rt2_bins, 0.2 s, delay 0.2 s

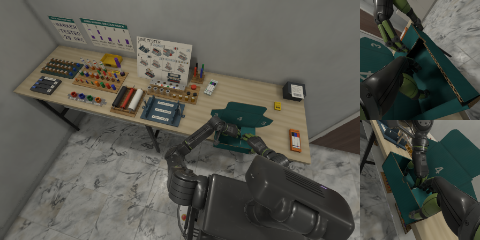R 394 -72 871, 30 13 -95, 70 65 31, 77, tips 17 1 125, 21 92 126, 4 93 125, -12 90 122, -27 91 109. L 459 29 818, 28 -1 -96, -4 100 -2, 64, tips 15 -7 124, 21 -87 125, 4 -86 125, -13 -87 122, -28 -89 109. Base. Camera -34 202 1783, 47 15 -87, 27 -96 -2

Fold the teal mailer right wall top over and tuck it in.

0 125 124 123 116 135 145 44 127 128 128 128 128 127 128 128 128 128 128 128 128 128 128 128 128 128 128 128 128 124 128 128 128 128 128 128 128 128 128 128 128 128 128 128 128 128 128 128
